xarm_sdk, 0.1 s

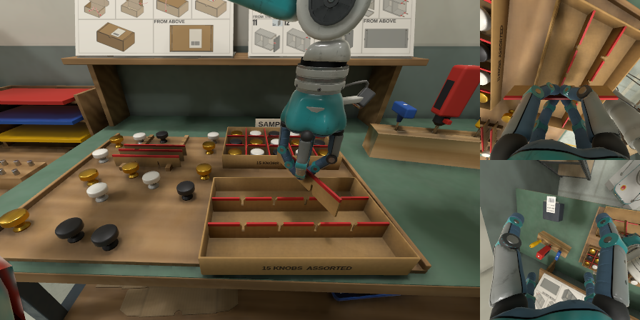R 496 -43 449, 24 -34 -91, 4 94 -34, 126, tips 0 -73 123, 72 0 123, 0 72 123, -72 0 123. L 420 133 97, 0 -1 -100, 22 -98 1, 3, tips 0 8 122, 8 0 122, 0 -8 123, -8 0 123. Base. Head 37 32. Camera 148 54 282, 68 51 -53, 60 -80 0
right.set_servo_cartesian([495.8, -42.5, 448.7, -159.3, 14.0, -177.5])
right.set_gripper_position(850)
right.move_thumb(0.0, -72.6, 123.2)
right.move_index(72.4, 0.0, 123.3)
right.move_middle(0.0, 72.4, 123.3)
right.move_ring(-72.4, 0.0, 123.3)
left.set_servo_cartesian([420.4, 132.9, 96.9, 179.5, 0.0, 12.6])
left.set_gripper_position(19)
left.move_thumb(0.0, 8.2, 122.5)
left.move_index(8.4, 0.0, 122.4)
left.move_middle(0.0, -8.0, 122.8)
left.move_ring(-8.2, 0.0, 122.7)
base.move(0.0, 0.0, 0.0)
head.move(37.0, 32.1)

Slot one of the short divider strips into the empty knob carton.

right.set_servo_cartesian([495.7, -42.5, 448.6, -159.3, 14.0, -177.5])
left.set_servo_cartesian([422.5, 89.8, 96.5, 179.1, -0.2, 6.1])
left.set_gripper_position(0)
left.move_thumb(0.0, 0.1, 117.4)
left.move_index(-2.7, 0.0, 116.3)
left.move_middle(0.0, 5.3, 114.8)
left.move_ring(3.9, 0.0, 115.5)
base.move(-0.3, 0.0, 0.0)
